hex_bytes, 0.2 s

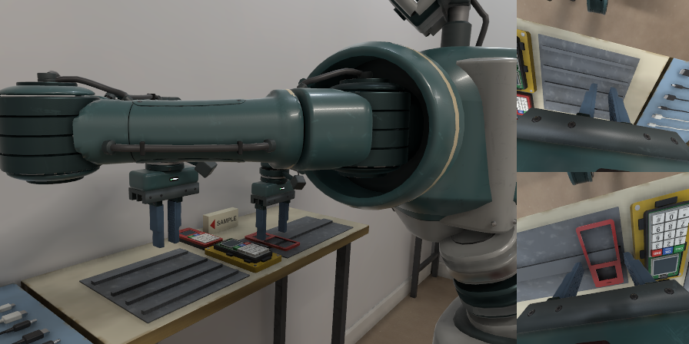R 41 304 936, 0 100 0, -64 0 -77, 71. L -153 236 676, 0 100 0, -65 0 -76, 21. Base. Camera 341, 0 17 99, 100 -2 0

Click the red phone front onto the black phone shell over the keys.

8008018818008008005A5800800800800800800CEF800800800
